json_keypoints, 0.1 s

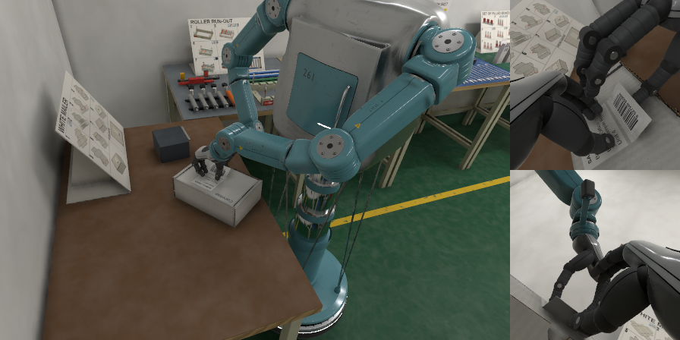R 297 -198 132, 86 29 -42, 40 14 91, 60, tips 15 9 124, 21 84 125, 4 85 125. L 344 -182 102, -11 -3 -99, -33 95 0, 34, tips 15 -23 125, 21 -71 125, 4 -71 125. Base. Camera 789 501 766, -53 -58 -62, -77 64 7
{"right": {"points": [194.4, -233.7, 183.1, 281.3, -204.1, 96.0, 313.2, -192.6, 168.6], "thumb": [15.4, 9.1, 124.0], "index": [21.4, 84.1, 125.0], "middle": [3.8, 84.5, 125.3]}, "left": {"points": [357.5, -178.4, 221.1, 335.7, -156.8, 102.0, 353.2, -207.7, 101.7], "thumb": [15.0, -22.5, 124.7], "index": [20.8, -71.1, 125.2], "middle": [4.2, -71.5, 125.3]}, "base": [0.0, 0.0, 0.000]}

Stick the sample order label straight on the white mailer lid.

{"right": {"points": [194.6, -233.7, 183.1, 281.4, -204.1, 95.9, 313.4, -192.6, 168.7], "thumb": [15.0, 8.6, 124.5], "index": [21.4, 84.3, 125.0], "middle": [3.8, 84.7, 125.3]}, "left": {"points": [358.0, -178.2, 209.2, 336.8, -157.1, 89.9, 354.2, -207.6, 89.8], "thumb": [15.1, -22.6, 124.7], "middle": [4.2, -71.7, 125.3]}, "base": [-0.1, 0.0, 0.000]}
